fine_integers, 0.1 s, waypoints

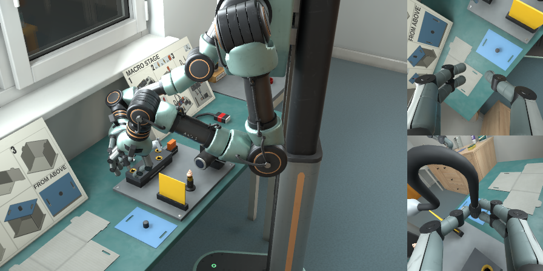R 419 22 871, -29 90 -34, 94 19 -30, 11, tips 0 -15 144, 12 13 146, -12 13 146. L 364 200 964, 29 -16 -94, -96 -1 -29, 30, tips 0 24 145, 12 -22 147, -12 -23 147. Base. Camera 66 1192 1744, 8 -83 -55, -100 -9 0
41945,2156,87134,-14016,-13859,-6272,1067,0,-1488,14435,1152,1313,14628,-1151,1266,14601,36413,20000,96422,-21163,21367,-4895,2983,0,2423,14541,1152,-2245,14665,-1151,-2295,14657,0,0,0

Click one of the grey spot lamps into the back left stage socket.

42220,-831,85134,-15834,-15037,-7097,0,0,836,13250,1152,-634,13785,-1151,-692,13710,36440,20058,96422,-21183,21364,-4998,2986,0,2408,14484,1152,-2214,14608,-1151,-2283,14659,0,0,0
